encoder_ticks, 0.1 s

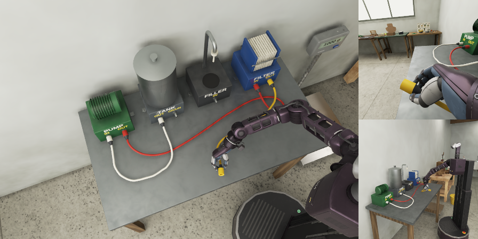R joints 53 34 -79 83 104 -36 3, 471 19 100, -43 54 -73, 81 59 -5, 17, tips 12 23 104, 21 55 105, 5 50 105, -8 35 47, -18 35 43. Torso joints 799. Base. Camera 407 413 1488, 24 -33 -91, -85 -52 -3
2653,2436,1148,2990,3236,1640,2079,17,12,23,104,21,55,105,5,50,105,-8,35,47,-18,35,43,799,0,0,2048

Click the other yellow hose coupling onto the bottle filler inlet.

2639,2441,1178,3035,3090,1623,2284,2,15,42,98,19,44,102,4,42,101,-8,35,48,-18,35,43,800,0,0,2048
